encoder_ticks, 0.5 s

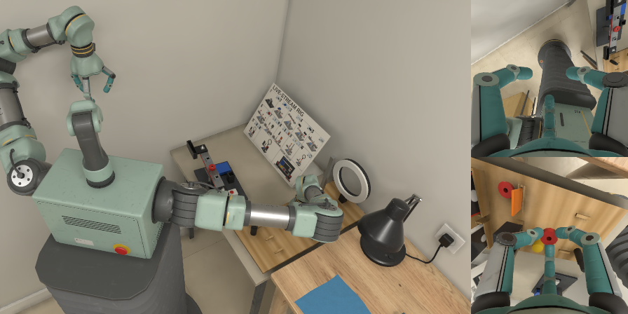R joints 52 87 -83 98 -116 69 58, 322 -558 107, 0 0 -100, -44 90 0, 23, tips 0 -20 146, 17 10 145, -17 10 145. L joints 124 38 -79 107 -108 142 -23, 363 169 571, -1 0 -100, 69 -72 -1, 59, tips 0 38 139, 32 -19 139, -32 -19 139. Torso joints 493. Base. Camera -520 -392 1340, 68 7 -73, 17 -98 6
2635,3039,1103,3165,726,2835,2706,23,0,-20,146,17,10,145,-17,10,145,3463,2478,1151,3269,824,3668,1790,59,0,38,139,32,-19,139,-32,-19,139,493,0,0,2048

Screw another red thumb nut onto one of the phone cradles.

2753,3029,1224,3286,632,3145,2437,8,0,-1,136,-4,-4,132,3,-4,132,3463,2478,1150,3267,824,3667,1789,59,0,38,140,33,-19,139,-32,-19,139,493,0,0,2048
